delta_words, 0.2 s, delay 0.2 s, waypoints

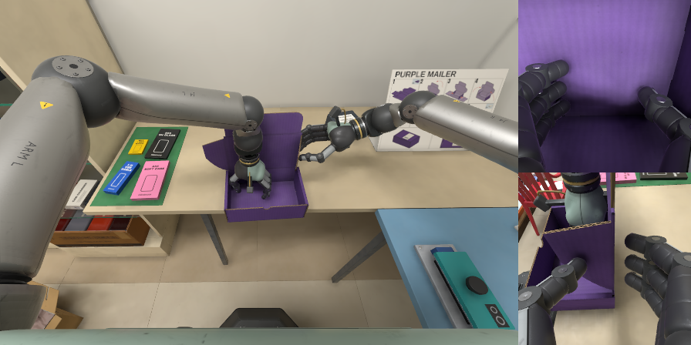R 129 432 449, -90 44 -6, -8 -1 100, 38, tips 0 -28 144, 23 29 147, 0 28 147, -23 29 147. L -28 576 405, 1 100 -1, -100 1 4, 73, tips 0 44 144, 23 -43 146, 0 -47 146, -23 -44 146. Base. Head 0 50. Camera 593, 0 77 64, 100 0 0

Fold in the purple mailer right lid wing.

R left 21 down 2 near 3 tipaway 0 close 19t500516495i500490498m500491498r500491498 L left 4 down 12 near 3 tipnear 1 tipleft 1 close 2t500499501i500501500m500502500r500501501 B500501500
